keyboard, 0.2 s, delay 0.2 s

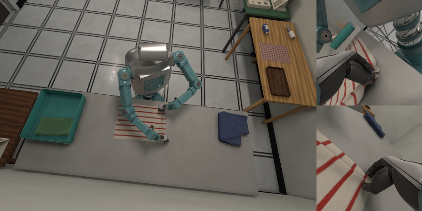R 123 1380 235, 2 100 -7, 100 -3 -9, 25, tips 16 29 123, 21 68 125, 4 70 125. L 123 1380 530, 0 100 0, 100 0 -10, 0, tips 16 -40 123, 21 -55 125, 4 -54 124. Base. Camera 2195, 6 92 38, 100 -6 0

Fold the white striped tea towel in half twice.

R> a1 z7 L> index 0 1 -1 middle 0 1 0
